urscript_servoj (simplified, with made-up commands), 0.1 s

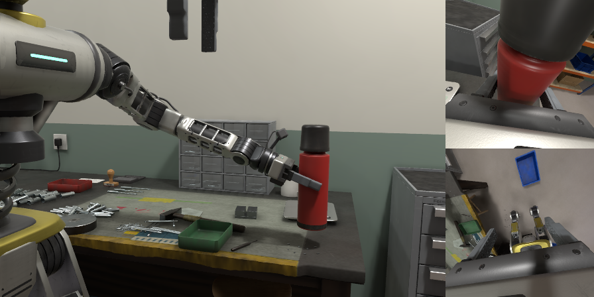R joints 129 15 -91 93 -52 97 -99, 342 1 1198, 0 0 -100, 0 -100 0, 98. L joints -33 70 13 96 25 -2 46, 481 520 913, 94 1 -35, 1 -100 0, 73. Torso joints 424. Camera 520 -464 1112, -28 95 -12, 96 29 1
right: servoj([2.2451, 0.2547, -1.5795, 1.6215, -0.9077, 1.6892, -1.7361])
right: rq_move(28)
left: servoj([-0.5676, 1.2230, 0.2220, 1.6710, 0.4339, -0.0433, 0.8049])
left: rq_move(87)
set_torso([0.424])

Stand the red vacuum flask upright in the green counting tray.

right: servoj([2.2456, 0.2582, -1.5789, 1.6273, -0.9079, 1.6873, -1.7341])
left: servoj([-0.6917, 1.2644, 0.2679, 1.7612, 0.4288, 0.0441, 0.7911])
left: rq_move(111)
